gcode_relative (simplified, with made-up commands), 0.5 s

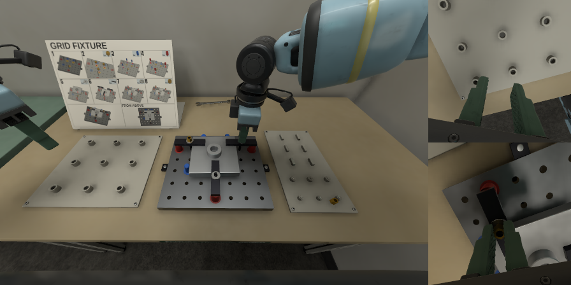R 514 -85 78, -1 0 -100, -99 14 1, 12. L 425 365 159, 0 0 -100, -51 -86 0, 29. Base. Head 0 48. Camera 214 0 384, 67 0 -74, 0 -100 0

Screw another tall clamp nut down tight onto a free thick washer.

T1 G91 G1 X-0.3 Y-0.2 Z-0.2 A0.4 B0.0 C3.2 S27.5
